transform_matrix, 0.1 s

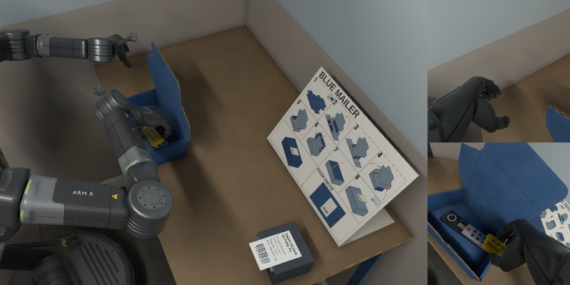R 444 -70 988, -1 0 -100, 100 10 -1, 33, tips 15 24 124, 20 73 125, 4 72 125, -13 72 122, -28 70 109. L 547 278 991, 37 7 -92, -30 -93 -20, 52, tips 15 -13 124, 21 -80 126, 4 -80 125, -13 -80 121, -28 -82 109. Base. Camera 139 -826 1941, 36 51 -78, 82 -57 0
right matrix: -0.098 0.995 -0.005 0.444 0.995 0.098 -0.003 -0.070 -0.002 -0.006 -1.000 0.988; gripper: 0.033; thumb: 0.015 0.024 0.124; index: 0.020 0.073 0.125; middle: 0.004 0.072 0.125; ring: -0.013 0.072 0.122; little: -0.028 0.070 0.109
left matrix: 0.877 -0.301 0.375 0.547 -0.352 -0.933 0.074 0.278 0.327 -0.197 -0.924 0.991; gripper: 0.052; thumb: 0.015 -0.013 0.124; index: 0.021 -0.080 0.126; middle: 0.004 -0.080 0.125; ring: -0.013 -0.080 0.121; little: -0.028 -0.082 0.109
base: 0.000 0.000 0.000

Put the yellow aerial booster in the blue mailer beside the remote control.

right matrix: -0.225 0.974 -0.001 0.456 0.974 0.225 0.005 -0.015 0.005 0.000 -1.000 0.985; gripper: 0.018; thumb: 0.013 0.039 0.120; index: 0.021 0.065 0.124; middle: 0.004 0.068 0.124; ring: -0.013 0.069 0.121
left matrix: 0.877 -0.301 0.375 0.547 -0.352 -0.933 0.075 0.278 0.327 -0.197 -0.924 0.991; ring: -0.013 -0.081 0.121; little: -0.028 -0.083 0.109
